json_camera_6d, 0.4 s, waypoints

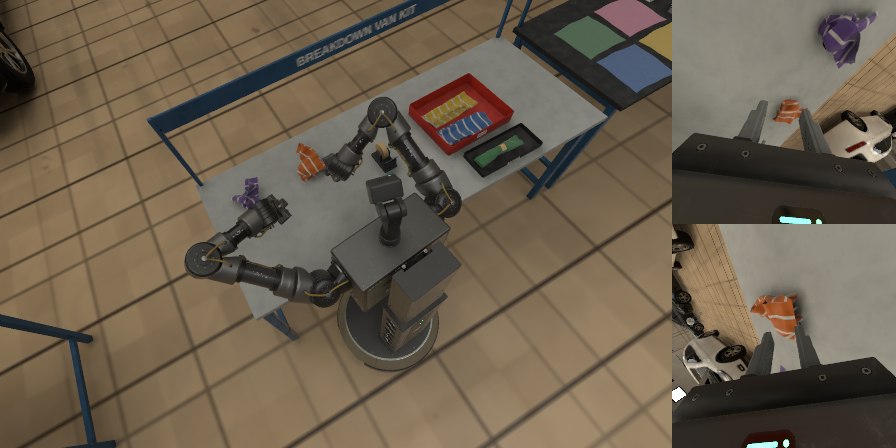R -35 -253 1552, -28 -20 94, 45 84 31, 30. L -220 -69 1413, 3 -15 99, -68 -73 -9, 45. Base. Camera 1407, -9 -45 -89
{"right": {"position": [-0.035, -0.253, 1.552], "rotation": [0.848, -0.511, 0.139, 0.452, 0.835, 0.314], "gripper": 0.030}, "left": {"position": [-0.220, -0.069, 1.413], "rotation": [-0.734, 0.669, 0.122, -0.679, -0.728, -0.092], "gripper": 0.045}, "base": [0.000, 0.000, 0.000]}

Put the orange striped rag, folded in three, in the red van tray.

{"right": {"position": [-0.060, -0.255, 1.650], "rotation": [0.820, -0.540, 0.187, 0.400, 0.776, 0.488], "gripper": 0.030}, "left": {"position": [-0.220, -0.069, 1.413], "rotation": [-0.734, 0.668, 0.122, -0.679, -0.728, -0.092], "gripper": 0.045}, "base": [0.000, 0.000, 0.000]}
